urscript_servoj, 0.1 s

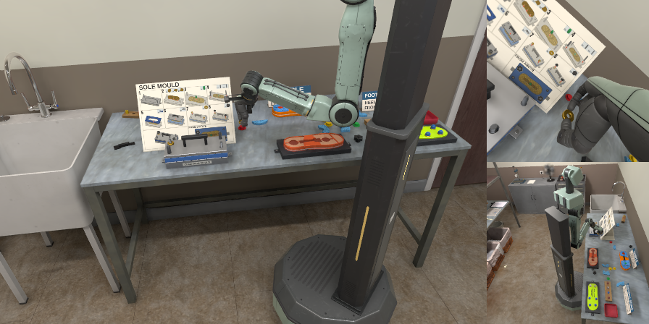R joints -22 -8 117 -33 -89 56, 485 52 126, 1 -2 -100, 77 -63 2, 11, tips 23 35 129, 24 76 130, 8 54 76, -14 52 68. Torso joints 790. Base. Camera -354 1068 825, 53 -63 -57, -79 -62 -4
servoj([-0.3841, -0.1345, 2.0428, -0.5759, -1.5544, 0.9730])
rq_move(230)
set_thumb([0.023, 0.035, 0.129])
set_index([0.024, 0.076, 0.130])
set_middle([0.008, 0.054, 0.076])
set_ring([-0.014, 0.052, 0.068])
set_torso([0.790])
set_base([0.000, 0.000, 0.0000])

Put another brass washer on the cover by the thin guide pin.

servoj([-0.5040, -0.0820, 1.9975, -0.5857, -1.5846, 1.0131])
rq_move(255)
set_thumb([0.023, 0.039, 0.127])
set_index([0.025, 0.070, 0.128])
set_base([0.000, 0.000, -0.0003])
